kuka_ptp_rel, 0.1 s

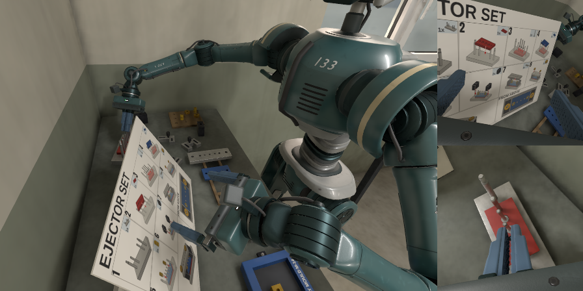R joints 73 51 -90 55 -55 59 -76, 592 -350 944, 26 53 -81, 90 -43 0, 5. L joints 1 42 6 128 -97 63 -12, 429 190 1093, 52 -75 -40, -71 -64 28, 110. Torso joints 482. Base. Camera 498 461 1424, -28 -76 -58, -95 30 7

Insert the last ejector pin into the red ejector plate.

R: PTP_REL {A1 -0.50, A2 -0.30, A3 0.12, A4 -0.52, A5 0.15, A6 -0.20, A7 -0.48}
R: GRIP(0.3)
